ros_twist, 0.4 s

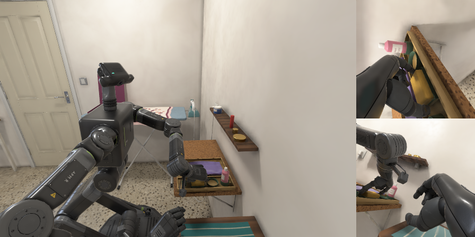R 346 -347 79, 59 64 -49, 49 19 85, 21, tips 15 22 124, 15 72 125, 6 43 74, -10 40 66, -21 39 60. L 449 -120 35, 0 56 -83, -100 1 0, 52, tips 16 -1 125, 15 -92 125, 7 -44 74, -10 -40 66, -22 -39 60. Base. Camera 339 -771 643, 2 93 -36, 100 -3 -2

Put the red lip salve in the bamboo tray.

right_twist: {linear: {x: 0.000, y: -0.001, z: 0.000}, angular: {x: 0.00, y: 0.00, z: 0.00}}
right_gripper: {position: 0.021}
right_thumb: {thumb_x: 0.000, thumb_y: 0.000, thumb_z: 0.000}
right_index: {index_x: 0.000, index_y: 0.000, index_z: 0.000}
right_middle: {middle_x: 0.000, middle_y: 0.000, middle_z: 0.000}
right_ring: {ring_x: 0.000, ring_y: 0.000, ring_z: 0.000}
right_little: {little_x: 0.000, little_y: 0.000, little_z: 0.000}
left_twist: {linear: {x: 0.066, y: -0.012, z: 0.176}, angular: {x: 0.00, y: 0.00, z: -0.06}}
left_gripper: {position: 0.032}
left_thumb: {thumb_x: -0.002, thumb_y: -0.039, thumb_z: 0.000}
left_index: {index_x: 0.000, index_y: 0.040, index_z: 0.000}
left_middle: {middle_x: 0.000, middle_y: 0.000, middle_z: 0.000}
left_ring: {ring_x: 0.000, ring_y: 0.000, ring_z: 0.000}
left_little: {little_x: 0.000, little_y: 0.000, little_z: 0.000}
cmd_vel: {linear: {x: 0.000, y: 0.000}, angular: {z: 0.000}}
